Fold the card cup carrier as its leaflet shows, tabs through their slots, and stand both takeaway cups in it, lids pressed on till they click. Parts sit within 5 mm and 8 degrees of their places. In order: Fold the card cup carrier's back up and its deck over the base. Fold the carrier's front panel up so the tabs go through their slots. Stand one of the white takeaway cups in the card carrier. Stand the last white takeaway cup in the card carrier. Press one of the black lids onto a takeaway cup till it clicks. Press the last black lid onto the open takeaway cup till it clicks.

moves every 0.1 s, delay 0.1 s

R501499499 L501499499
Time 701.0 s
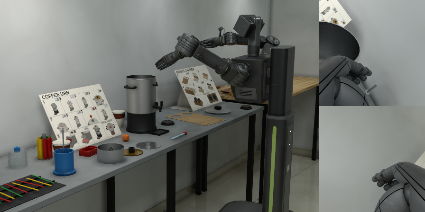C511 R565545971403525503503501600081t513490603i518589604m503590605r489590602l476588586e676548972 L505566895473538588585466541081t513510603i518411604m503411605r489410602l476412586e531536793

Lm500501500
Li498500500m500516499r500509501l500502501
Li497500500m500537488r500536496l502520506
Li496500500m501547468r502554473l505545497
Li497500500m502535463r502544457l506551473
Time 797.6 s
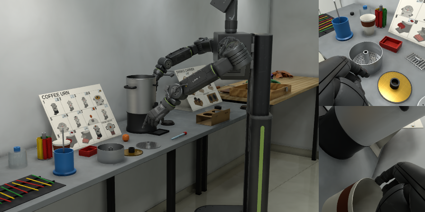C511 R486615928481597518431500428049t513498605i513582606m506537553r491535547l482535543e571548971 L490620747487583555587482547061t513511603i513411604m505463562r492466555l482467550e578542715

R500483536500519500500t501511501i499490501r500501500
R500489522
hold
R500498503
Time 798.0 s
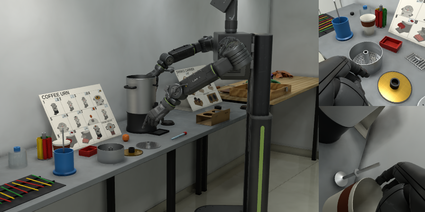C511 R486611937484597521420500440048t513498605i512581606m506537553r491536547l482535543e575547972 L490620747487583555587482547061t513511603i513411604m505463562r492466555l482467550e578542715

hold
hold
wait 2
B499501498
B497505491
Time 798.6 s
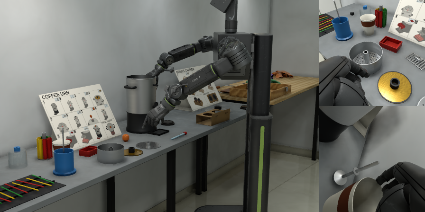C511 R486611937485597521420500440048t514498605i512581606m506537553r491536547l482535543e575546972 L490620747487583555587482547061t513511603i513411604m505463562r492466555l482467550e578542715

B495510480
Rt499511501i501491502 B492515469
B490520460
B488525451
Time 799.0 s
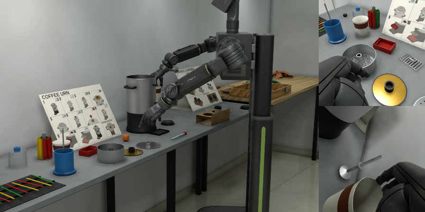C511 R497611941486597522415500448049t513499605i512582606m506537553r491536547l482535543e589546968 L485620751492583556590482539061t513511603i513411604m505463562r492466555l482467550e570542711

B486529443
B484532436
B483535430
B482538426
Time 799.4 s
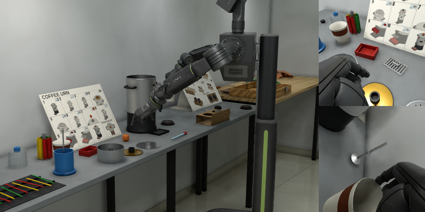C511 R523611945491597524406500465049t512499605i513582606m506537553r491536547l482535543e619546954 L476620761503583556596482521061t513511603i513411604m505463562r492466555l482467550e551542706

B481539423
B481540421
B482540420
B482540421
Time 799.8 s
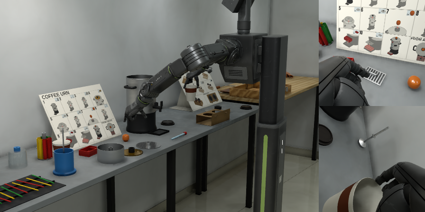C511 R556610943497597526401500488049t512499605i513582606m506537553r491536547l482535543e651546930 L467620776516583554598482498061t513511603i513411604m505463562r492466555l482467550e527542705

B482539424
B482537428
B484534433
B485530439
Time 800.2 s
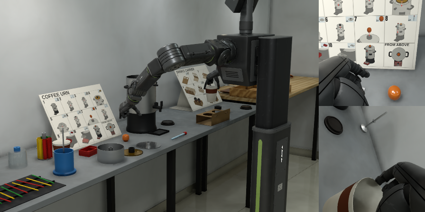C511 R582610936502597526400500507049t512499605i513582606m506537553r491536547l482535543e670546908 L461621789526583550596482479061t513511603i513411604m505463562r492466555l482467550e509542707

B487526447
B489522455
B491518465
B493513475
